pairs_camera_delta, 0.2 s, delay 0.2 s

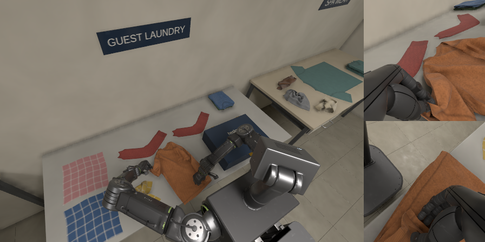R 132 397 1097, 29 39 87, -75 66 -5, 20, tips 13 23 104, 17 55 105, 4 55 105, -11 55 102, -23 57 92. L -209 319 1108, 43 55 72, 7 77 -63, 0, tips 9 -40 103, 18 -41 105, 2 -43 107, -11 -38 103, -24 -40 92. Base. Camera 1116, 5 -64 -77

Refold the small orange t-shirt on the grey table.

R: position x=-9 y=-1 z=-14 rotation rx=-1.0 ry=-1.3 rz=+1.0 grip=-1 thumb thumb_x=+0 thumb_y=+0 thumb_z=+0 index index_x=+0 index_y=+0 index_z=+0 middle middle_x=+0 middle_y=+0 middle_z=+0 ring ring_x=+0 ring_y=+0 ring_z=+0 little little_x=+0 little_y=+0 little_z=+0 | L: position x=+0 y=+0 z=+0 rotation rx=+0.0 ry=+0.1 rz=+0.0 thumb thumb_x=+12 thumb_y=-38 thumb_z=-30 index index_x=-5 index_y=+25 index_z=-15 middle middle_x=+3 middle_y=+18 middle_z=-11 ring ring_x=+0 ring_y=+0 ring_z=+0 | base forward=+0 left=+0 turn_left=+0.0
